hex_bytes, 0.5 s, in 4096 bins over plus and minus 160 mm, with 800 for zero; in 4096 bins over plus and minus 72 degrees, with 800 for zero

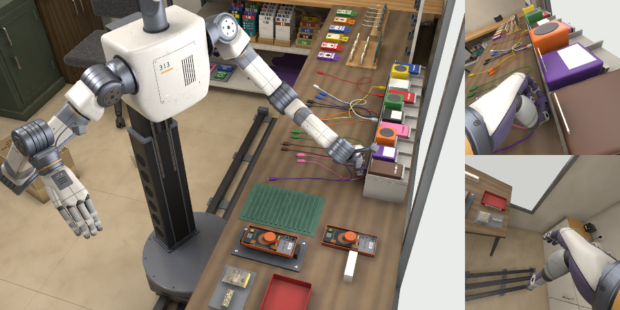R -417 865 782, 0 100 0, 67 0 -74, 96, tips 15 -12 123, 21 106 124, 4 106 125, -13 107 122, -28 104 102. L 387 1210 1252, 34 94 -6, -27 4 -96, 4, tips 16 -33 107, 18 -59 108, 6 -45 63, -10 -43 56, -22 -41 51. Base. Camera 1237, -4 66 75, 100 6 0

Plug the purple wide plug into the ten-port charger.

80080080080080080000080080080080080080080080080080080080080080080081681080C7FC7FB7EFFFF800800800800800800800800800800800800800800800800800800
